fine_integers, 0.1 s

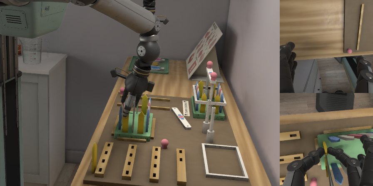R 481 -156 114, -28 6 -96, -14 99 10, 3, tips 0 -12 144, 23 78 145, 0 9 147, -23 78 145. L 407 426 228, 0 0 -100, 0 -100 0, 126, tips 0 76 145, 23 -74 147, 0 -74 147, -23 -74 147. Base. Camera 817 -1439 631, -21 92 -32, 97 24 7
48111,-15568,11411,2175,-28555,-1152,350,0,-1247,14419,2303,7786,14509,0,873,14657,-2303,7777,14503,40685,42560,22786,-31377,-1,-59,12610,0,7574,14486,2303,-7408,14653,0,-7408,14653,-2303,-7408,14653,0,0,0

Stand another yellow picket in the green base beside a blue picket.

48081,-15610,11495,2171,-28553,-1149,356,0,-1253,14412,2303,7816,14479,0,784,14603,-2303,7771,14503,40672,42569,22799,-31366,0,-53,12610,0,7575,14485,2303,-7409,14653,0,-7409,14653,-2303,-7409,14653,-7,7,-3
